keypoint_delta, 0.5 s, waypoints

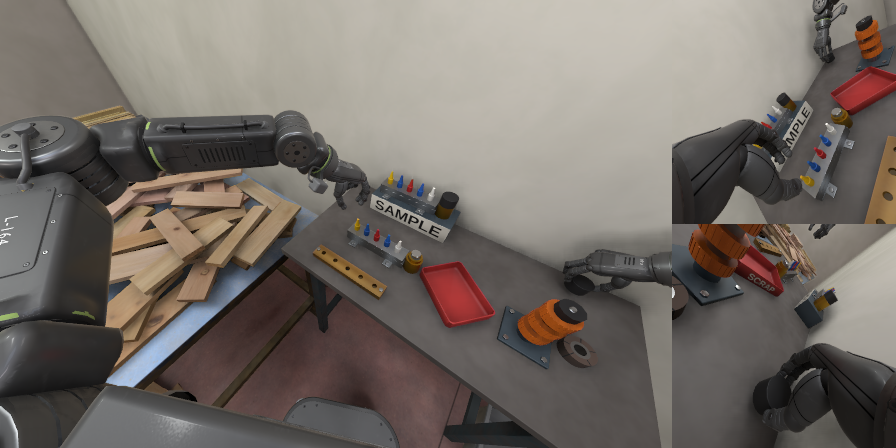R 574 477 259, 11 98 14, -79 0 61, 36, tips 12 12 105, 20 61 105, 5 60 105, -8 33 52, -17 33 47. L 36 342 387, 7 100 3, -91 8 -41, 27, tips 13 -19 104, 20 -59 105, 6 -59 105, -8 -34 56, -18 -33 50. Base. Camera 515, 0 73 68, 100 0 0

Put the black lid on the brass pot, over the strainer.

R442439509485500521499500487t501517497i499490498m500492498r500500497l500500498 L500500500495500498503499502t500500500i500500500m500500500l501500499 B500500500
